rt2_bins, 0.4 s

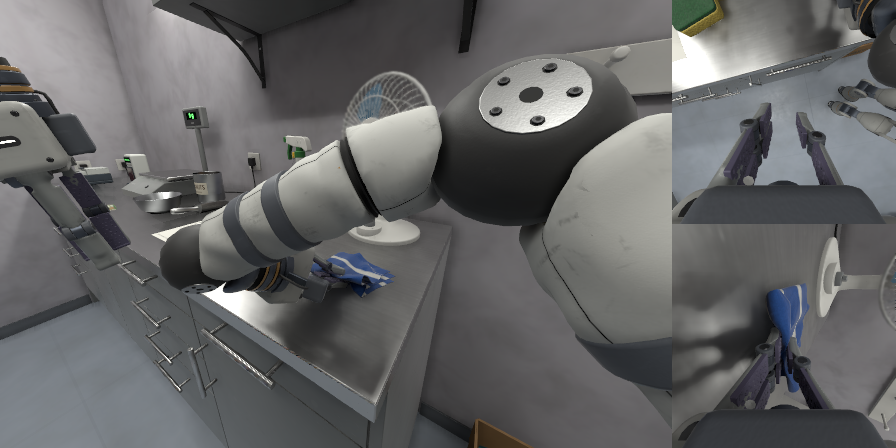R 507 -93 935, 50 -71 -50, 29 -41 87, 5. L 456 199 1046, 17 -14 -98, -85 -52 -7, 31. Camera 164 -20 1161, 92 -20 -34, -21 -98 0

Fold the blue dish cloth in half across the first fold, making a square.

0 130 125 132 131 130 128 240 128 128 128 128 128 128 188
